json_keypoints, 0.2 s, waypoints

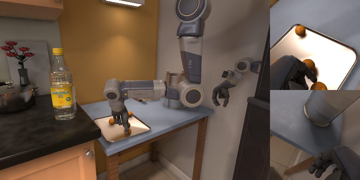R 258 -104 108, -16 -5 -99, 95 26 -17, 25, tips 15 26 124, 23 67 125, 6 67 125, -10 40 66, -21 39 59. L 203 427 30, -21 -18 -96, -98 10 19, 25, tips 15 -18 124, 15 -74 125, 7 -43 75, -10 -40 66, -21 -39 59. Base. Camera -450 499 403, 95 -16 -26, -17 -99 0
{"right": {"points": [277.2, -98.5, 225.9, 236.5, -110.4, 111.4, 279.6, -98.6, 103.8], "thumb": [15.1, 26.4, 124.2], "index": [23.5, 66.5, 125.2], "middle": [5.8, 67.1, 125.2], "ring": [-10.3, 40.4, 66.0], "little": [-21.3, 38.7, 59.3]}, "left": {"points": [228.6, 448.0, 145.8, 181.4, 429.2, 34.8, 225.5, 424.7, 26.0], "thumb": [15.0, -18.4, 124.3], "index": [15.0, -73.8, 125.3], "middle": [6.6, -43.3, 74.6], "ring": [-9.7, -40.2, 66.0], "little": [-21.4, -38.9, 59.1]}, "base": [0.0, 0.0, 0.000]}

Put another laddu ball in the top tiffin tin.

{"right": {"points": [277.1, -98.5, 225.9, 236.4, -110.3, 111.3, 279.5, -98.6, 103.8], "thumb": [15.1, 26.2, 123.9], "index": [23.5, 67.2, 125.9], "middle": [5.7, 67.6, 125.3], "ring": [-10.4, 40.5, 65.4], "little": [-20.9, 38.7, 59.3]}, "left": {"points": [228.5, 447.7, 140.7, 184.2, 428.9, 29.0, 222.6, 425.0, 21.4], "thumb": [15.0, -22.5, 124.2], "index": [15.0, -68.7, 125.3], "middle": [6.6, -43.3, 74.7], "ring": [-9.8, -40.2, 65.8], "little": [-21.4, -38.9, 58.7]}}
